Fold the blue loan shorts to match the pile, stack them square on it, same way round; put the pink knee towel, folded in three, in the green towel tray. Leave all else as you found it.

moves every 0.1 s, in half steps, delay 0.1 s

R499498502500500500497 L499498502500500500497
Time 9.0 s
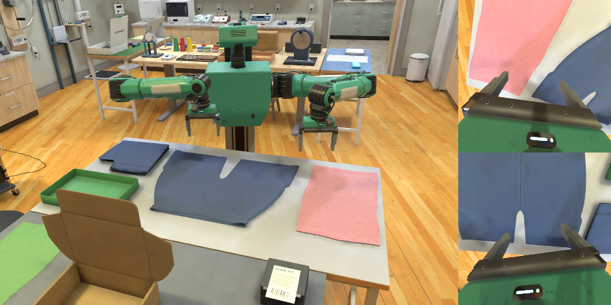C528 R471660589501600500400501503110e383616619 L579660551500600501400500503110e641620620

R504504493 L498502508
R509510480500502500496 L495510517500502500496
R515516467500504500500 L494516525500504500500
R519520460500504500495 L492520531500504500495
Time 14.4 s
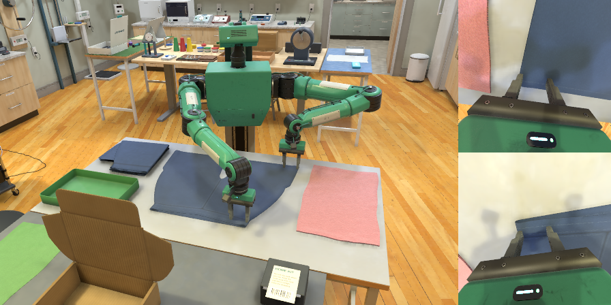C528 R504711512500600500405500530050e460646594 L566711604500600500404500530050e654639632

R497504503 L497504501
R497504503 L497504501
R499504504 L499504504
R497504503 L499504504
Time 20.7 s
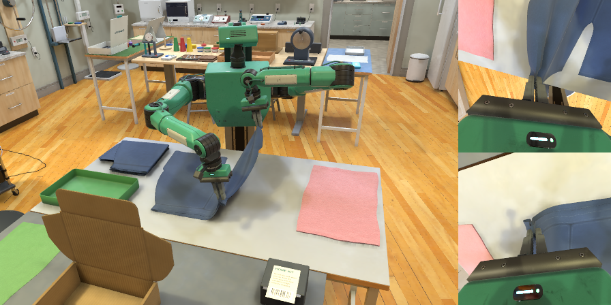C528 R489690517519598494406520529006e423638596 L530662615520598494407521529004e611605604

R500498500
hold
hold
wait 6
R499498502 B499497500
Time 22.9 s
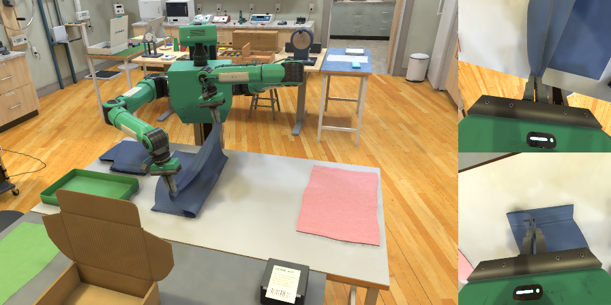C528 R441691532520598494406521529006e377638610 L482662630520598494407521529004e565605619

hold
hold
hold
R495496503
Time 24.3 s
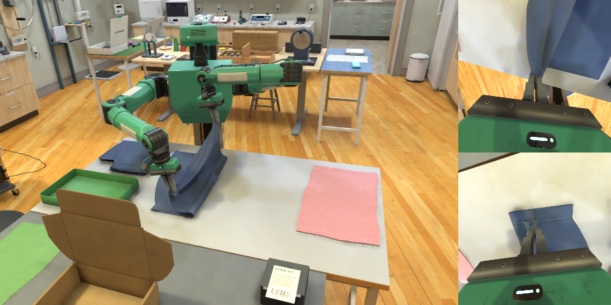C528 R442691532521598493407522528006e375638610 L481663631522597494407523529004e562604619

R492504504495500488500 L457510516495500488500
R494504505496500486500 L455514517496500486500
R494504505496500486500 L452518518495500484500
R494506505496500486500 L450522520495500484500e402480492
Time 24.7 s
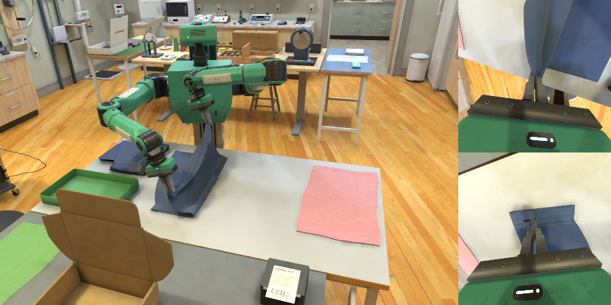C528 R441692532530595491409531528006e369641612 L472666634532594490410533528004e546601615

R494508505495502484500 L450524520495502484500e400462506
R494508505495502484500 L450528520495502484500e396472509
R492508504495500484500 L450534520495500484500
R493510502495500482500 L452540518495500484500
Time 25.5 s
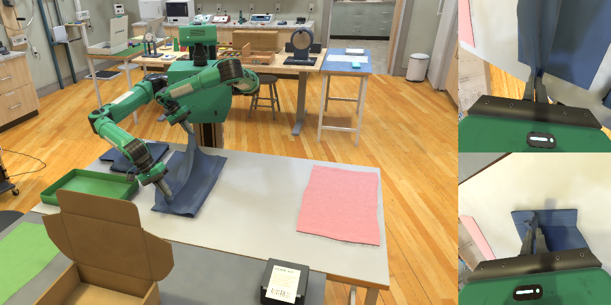C528 R437697533552584484420554525006e356651618 L450683641555582483422557524004e500600616

R497514503495500484500 L470552514496500486500
R497516503494500486500 L475550511495500488500
R497514503494500486500 L478546510495500488500e448552505
R497512503496500486500 L480544510497500491500e461570496
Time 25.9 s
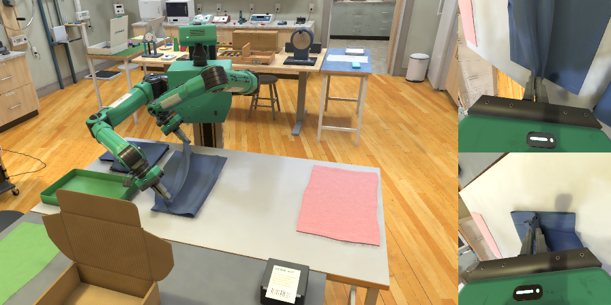C528 R436701533561577481427564523006e351658621 L443694644563575480428566522004e484608618

R497512503497500489500 L484542510497500491500e475588488
R499510502497500491500 L489538507497500491500e488596484
R499510502496500492500 L492532506498500493500e496594486
L496518505e501560492
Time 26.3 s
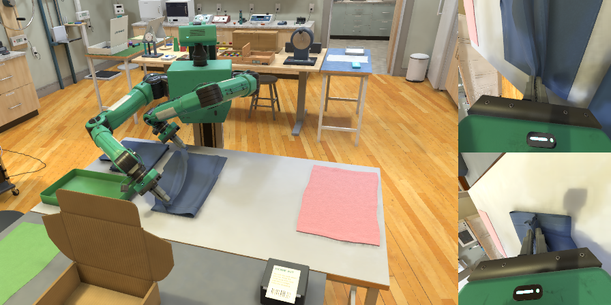C528 R435704534568571479433571521006e348663624 L439703645568570479433571521004e478625617

Le504524495
hold
hold
hold
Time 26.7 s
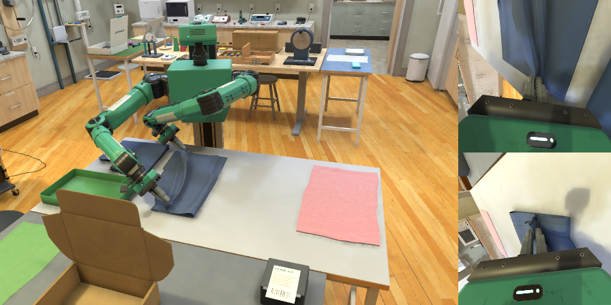C528 R435705534568570479433572521006e348664625 L439705645569570479434572520004e478633615

hold
R506492502499502502500 L509482499501500503500e509472499
R508486501501502504500 L516466497503502505500e517440499
R511482499502500507500 L525456495502500507500e524414503
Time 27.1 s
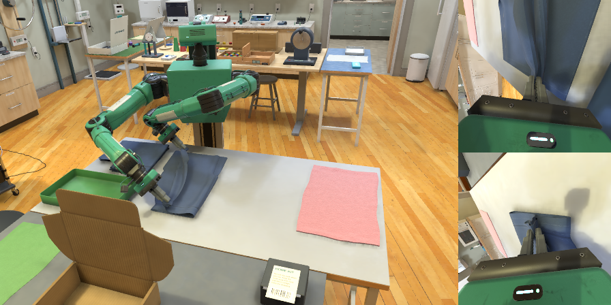C528 R435704534568571478433571521006e348664625 L440703644568571479433571521004e478631615

R513480498503500509500 L530450493503500509500e538422499
R516478497503500511500 L532446491503500511500e552434494
R518478495503500511500 L537444489503500511500e557426499
R520476496503502511500 L543440489503500509500e565432500
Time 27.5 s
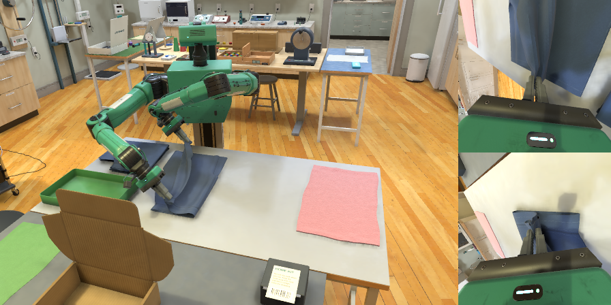C528 R438700533562576481428565522006e351659621 L446692642562576480427565523004e486614615

R522474497505502512500 L548434488503500509500e573426507
R527472494505500512500 L553434485505500510500e582422511
R529472495503500511500 L555436484503498509500e592440508
R532476493502500513500 L560446483503498509500e599466500
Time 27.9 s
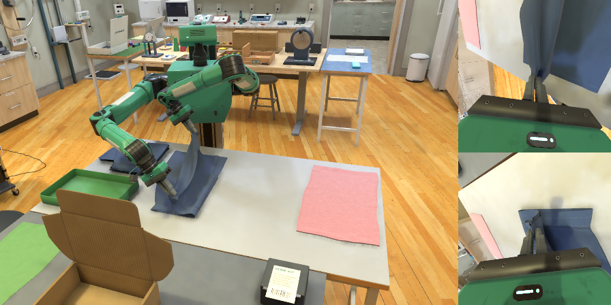C528 R443695531556581483423558525006e357653617 L457678639555581482423558525004e502597617

R532480493502500513500 L562454482503500509500
R532482491503500511500 L564460483503500511500
R532486493503500511500 L566466483503500511500
R532488493503500509500 L566472483503500509500
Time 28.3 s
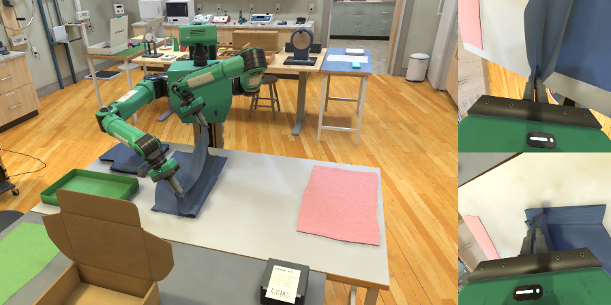C528 R450691529548586485418550526006e366647613 L470669635548586485418551526004e525590617

R530490493503500509500 L564478483503500509500
R527492494501500509500 L560482483504500508500
R525492495501500509500 L555486484502500507500
R521494494502502507500 L548490488502500507500
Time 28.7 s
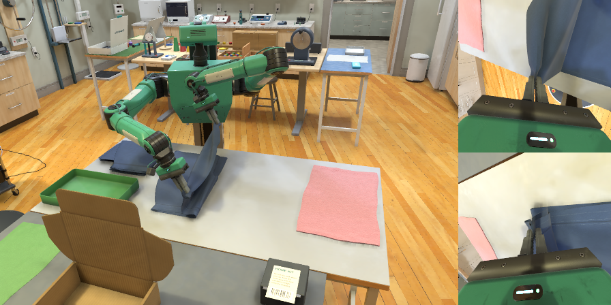C528 R456690527542590487414544527006e376644610 L484664630542590487414544527004e547591620

R518496497501500504500 L540492492
R511498499 L523496495499500502500
R500498500499500502500
L497498503500500500500
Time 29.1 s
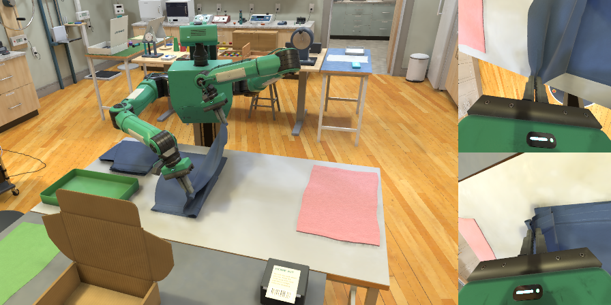C528 R459689526539591488413541527006e383642609 L491663628539591487413541527004e559593623

hold
hold
R501496503
hold
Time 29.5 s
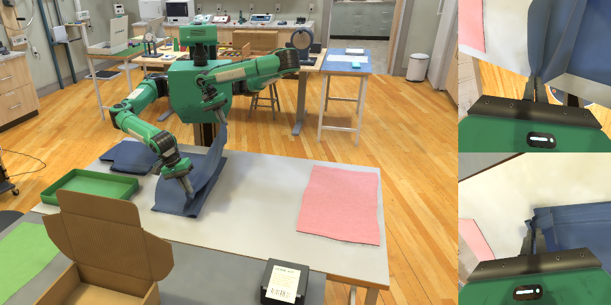C528 R459689526539591488413541527006e383642609 L491663628539591488413541528004e559593623

R501496503 L499498502
hold
hold
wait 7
R502492501 L504492501501500503500
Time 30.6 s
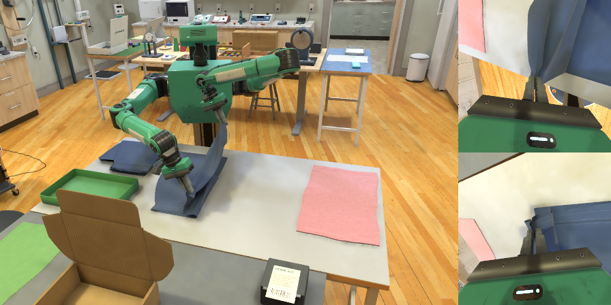C528 R459689526539591488413541527006e383642609 L491663628539591488413541528004e559593623

R506488500501500503500 L509484499
R510486501 L514478496501500504500
R510484501501500504500 L516474497
R511482499501500504500 L518472497501500504500
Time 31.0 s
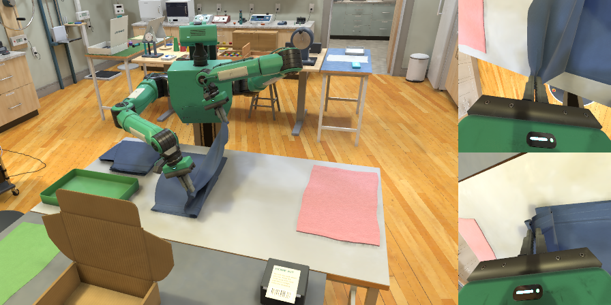C528 R461687526538592488412540528006e385641608 L493661627537592488412539528004e563593625

R513482500501500504500 L518472495501500504500
R513482500501500504500 L518472495501500504500e531498520
R511482499501500504500 L516472497501500503500e525484527
R506484500 L511476497501500503500e521478528
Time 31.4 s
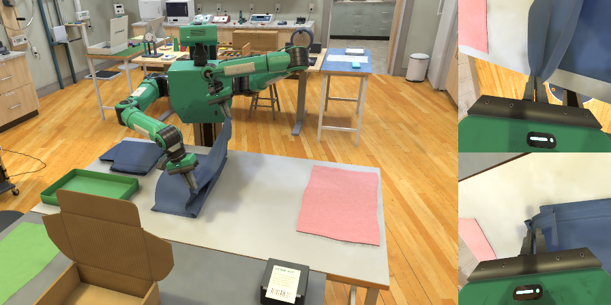C528 R463684525535593489411536528006e391638608 L497655626534593489411536528004e570592629

R506488502501500503500 L509482499501500503500e516484522
L504490499e509492511
hold
hold
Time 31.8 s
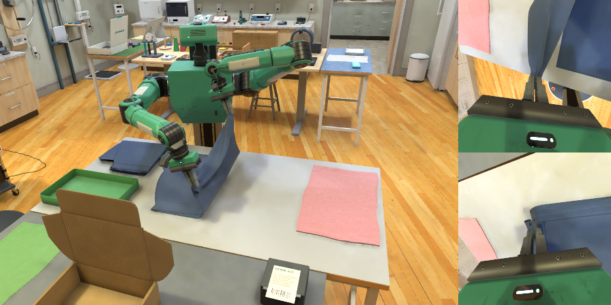C528 R465682525533594490410534528006e394636608 L499651625533594490410534529004e573588635

hold
R499496504
hold
hold
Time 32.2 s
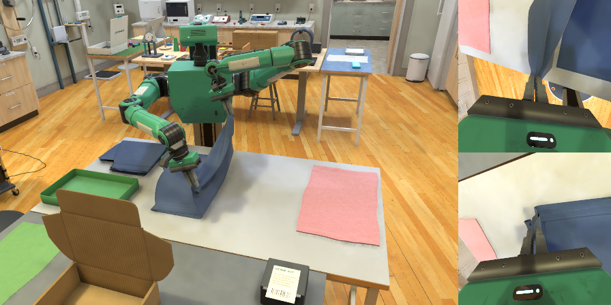C528 R465682525533594490410534528006e394636608 L499651625533594490410534529004e573588635

R497498503 L497498503
hold
R497498503
hold
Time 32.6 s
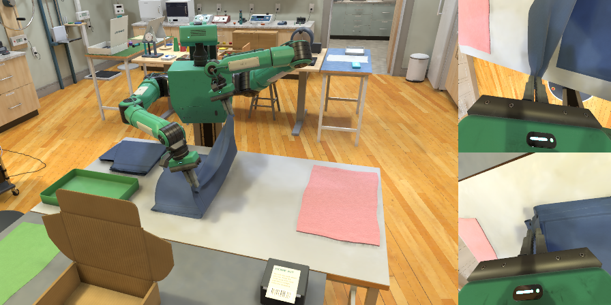C528 R465682525533594490410534528006e394636608 L499651625533594490411534529004e573588634

hold
hold
hold
hold
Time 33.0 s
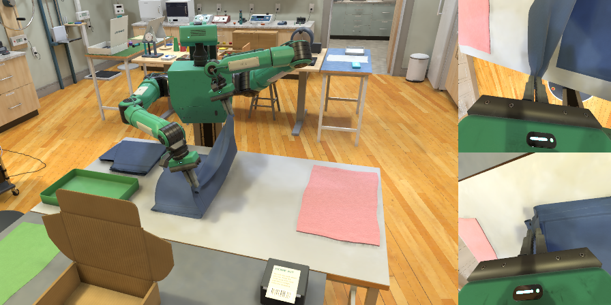C528 R465682525533594490410534528006e394636608 L499651625533594490411534529004e573588634

hold
hold
hold
hold
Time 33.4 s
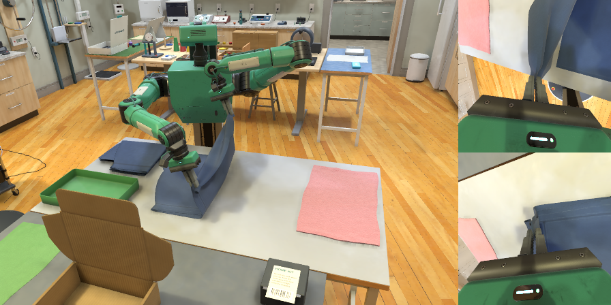C528 R465682525533594490410534528006e394636608 L499651625533594490411534529004e573588634

hold
hold
hold
R492500506 L487500507
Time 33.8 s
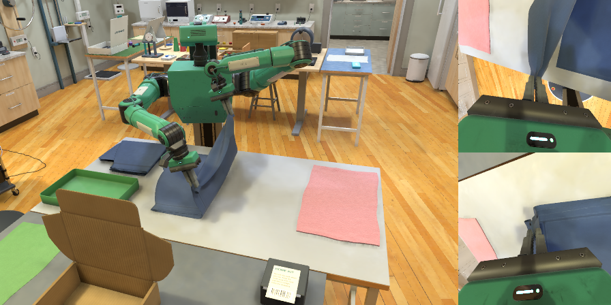C528 R465682525533594490410534528006e394636608 L499651625533594490411534529004e573588634

R485502508499500497500 L475506511499498497500
R479504508497500495500 L466510514499498496500
R479506508497500495500 L462512515499500496500
R476508509499500496500 L462514515499500496500
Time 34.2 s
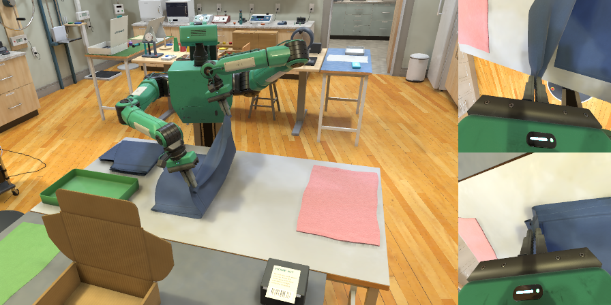C528 R462683526535593489411536528006e389637608 L495653627535593489411536527004e568587632

R478508510497500495500 L460516515497500495500
R474508509497500495500 L457520516497500495500
R472510510497500495500 L455522517498500493500
R474512511498500493500 L455526517498500493500
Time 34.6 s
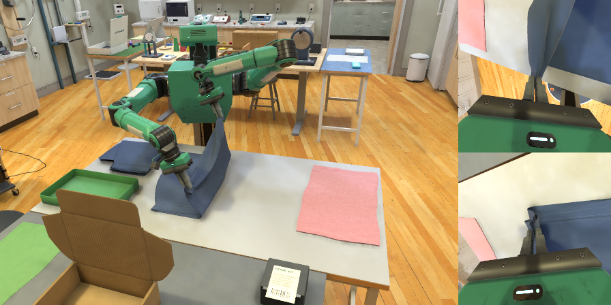C528 R457685527538592488412540527006e381640609 L486657629538592488412540527004e555585627

R474514511499500491500 L454532519497500491500
R472516510497500489500 L457536518497500491500e416500482
R472518510495500488500 L455538517497500491500
R474518511495500488500 L457540518497500491500
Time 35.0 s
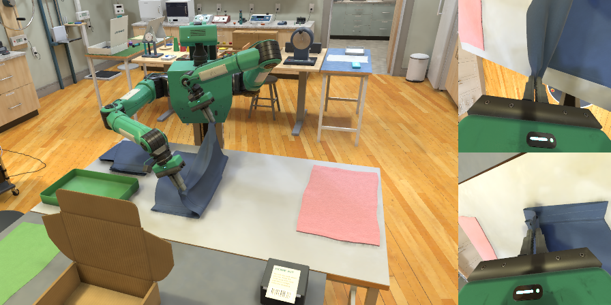C528 R451688529544589486415546527006e371644611 L476664633545588486416547526004e537584622

R476518509495500488500 L457544518497500491500
R476520509496500486500 L459546516497500489500
R479520508496500486500 L460544515497500489500
R483520507497500489500 L462544515497500491500
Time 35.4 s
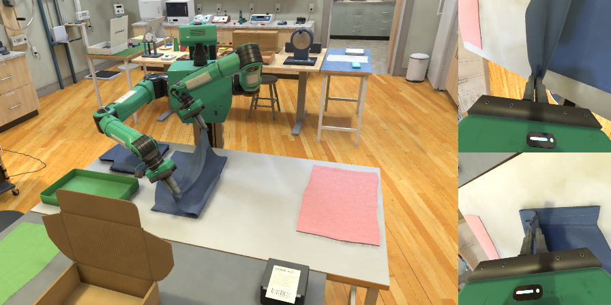C528 R445693531552584483420555525006e362650615 L466674636552584484420554525004e518587619

R486518506497500489500 L464546516497500491500
R487516507495500488500 L468546515497500491500
R487518507495500488500 L468544515497500491500
R490516505495500488500 L472544514497502489500
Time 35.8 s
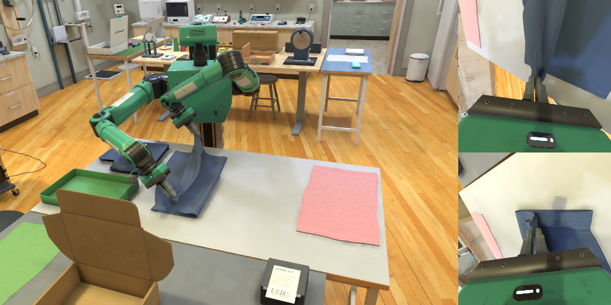C528 R441698532559578481425562523006e355656619 L458684639559579482424561523004e500594619

R492514504497500489500 L475544511497502489500
R492512504497500491500 L481542509495500490500
R494512505497500491500 L482540509495500490500
R496510505497500491500 L485536508497500491500e460544500
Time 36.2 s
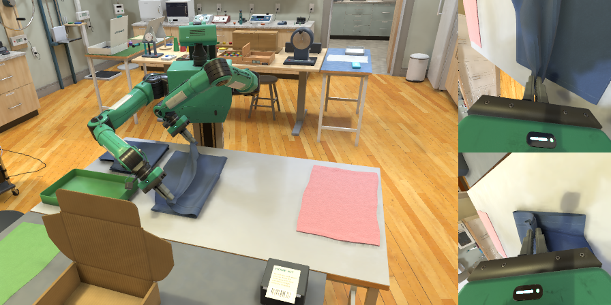C528 R439702532566573479431569521006e352662622 L452694641565573480430568522004e486601620

R497508503496500492500 L487534507498500493500e476560488
R499508502498500493500 L492530506498500493500e486566483
R501506503500500494500 L494526506497500495500e490560486
R499502502 L496514505499500497500e494538492
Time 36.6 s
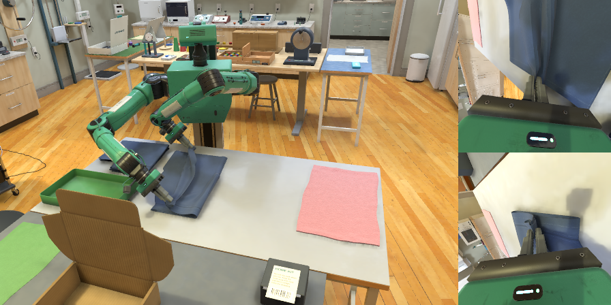C528 R438704533570568478435573520006e350666624 L449702642570568479435573520004e480613619

hold
hold
hold
L502498501
hold
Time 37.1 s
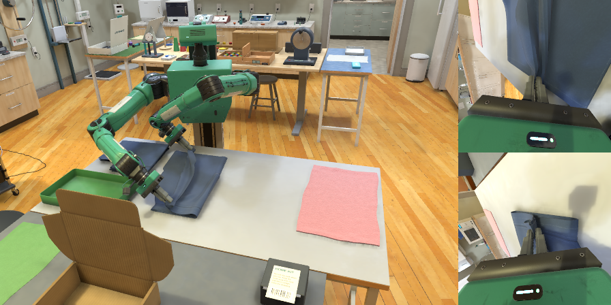C528 R438705533571567478436574520006e350666624 L448704643570568478435574520004e479617617

R504498501 L502498501
L504498499
R504498501
hold
hold
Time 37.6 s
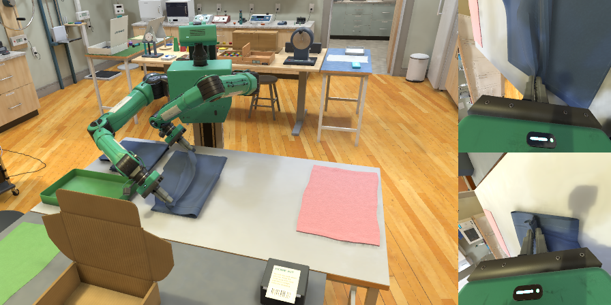C528 R438705533571567478436574520006e350667624 L448704642570568478435574520004e479617617

hold
hold
R502488501498500499520 L503492503499500497526
R501480503499500502531 L501484504499502497534
R496480505501500504500 L494482506499502502500
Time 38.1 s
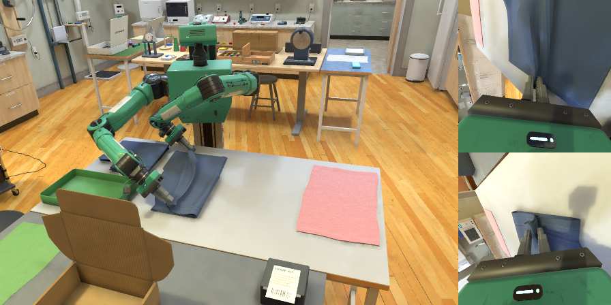C528 R438704532571567478436575520025e350666624 L448703642571567478436574520016e479617617

R487482508502500507510 L485484508502500507521
R475484511501500509500 L472486510503500509500
R464486516503500509504e479476506 L463486511503500511500
R463484518503500509500 L465486510503500511500
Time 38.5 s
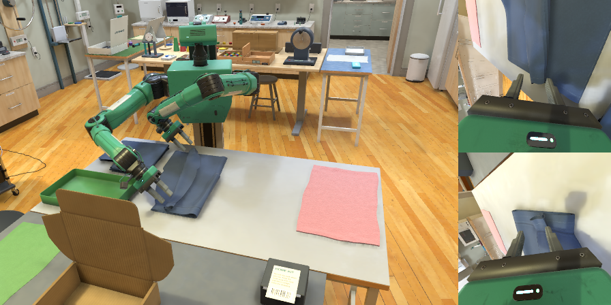C528 R434701534567571479432571521050e348663624 L443700644567571479432570522048e479616618

R470480516503500511500 L471482505503500511500
R474480515504500514500 L476480503504500514500
R474478515505500516500 L476480503504500514503
R475476513505500516500 L477480505504500514500
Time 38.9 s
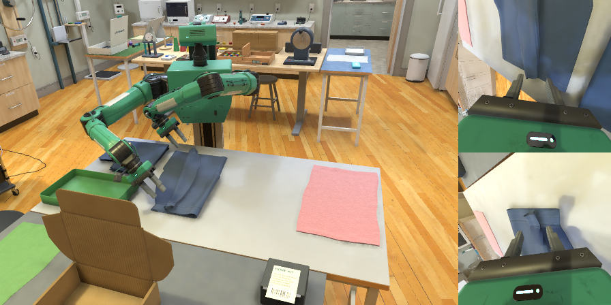C528 R427697537561577481426564523050e343657626 L437696645560578481426563523048e479614618

R477474514504500514500 L477478505504500514500
R481476513504500514500 L482476505504500514500
R484476512505500512500 L484478503503500511500
R488474511503500511500 L489478503503500511500
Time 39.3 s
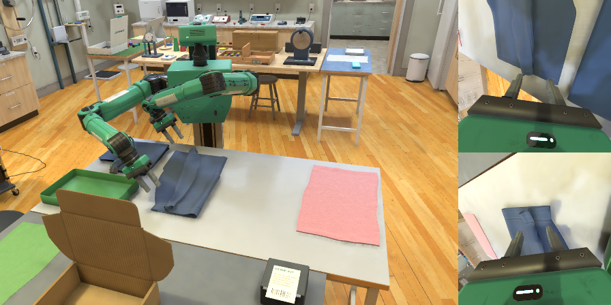C528 R422692540552584483420555525050e341651626 L432692646552584483420555525051e482613618

R489478509503500511500 L491480503503500509500
R493480508503500509500 L495482503503500509500
R496484507502500507500 L497486503502500507500
R499488504501500504500 L499490502
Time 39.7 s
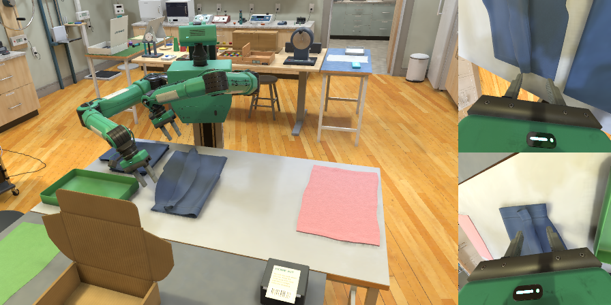C528 R419688541546588485416548526050e341646626 L430688646546588485416548526051e485611617

L499496502
hold
hold
R508498502502506501503 L509500497501506503500
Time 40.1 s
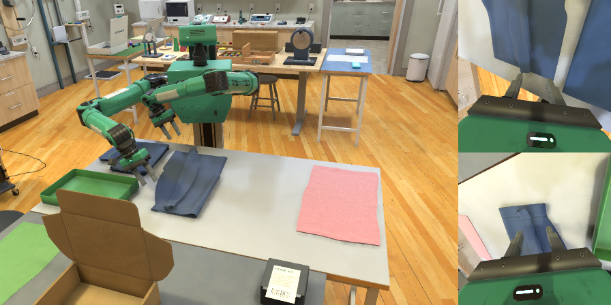C528 R419687541545588486416547526050e341645626 L429687646545588486416548527051e485611617

R513498504506514502505 L518500491505512504503
R520498504507518504500 L523498486507516504500
R522500505507518504504 L524498483509520505500
R521500507509520505500 L526500483509522505500
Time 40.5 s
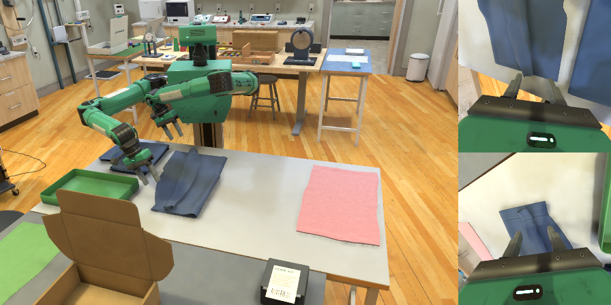C528 R422687542542590485418544537059e343644625 L433687643542590485418544536054e490611615

R521498507509524505504 L527500481509524505505
R523498507511526506500 L529500480511526506500
R525500508511526506504 L532500479511526506503
R527500507511528506500 L534502477511528506500
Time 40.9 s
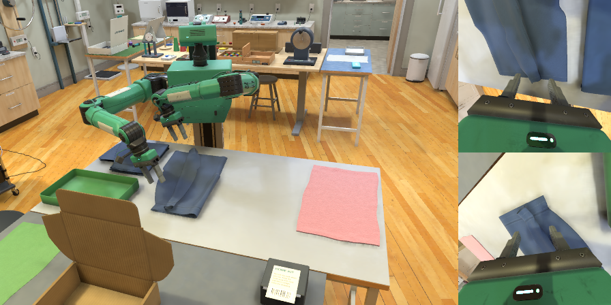C528 R426687543535592485425537555067e346642622 L438688638535592485425537555062e500613611

R531500510513530506505 L534502477511530506503
R530502512513532506500e533482481 L537500476513530506500
R530502512513532506505 L537500476513530506504
R532500510513532506500 L537502476513532506500
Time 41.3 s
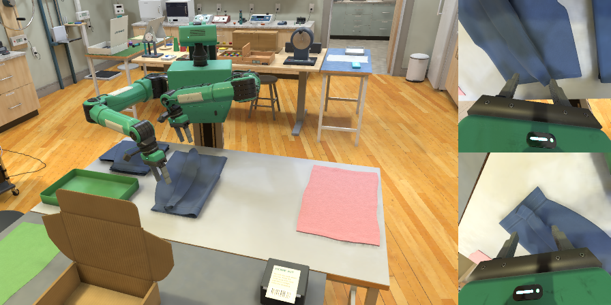C528 R432688545528595487439528574077e352639619 L446688633528595487438528573069e514616607

R534502513515532507505 L538502474515534507503
R532502512514532509500 L538502474515534507500
R534502513512534508503 L537502476513534506503
R536502513512534508500 L537502476513534506500
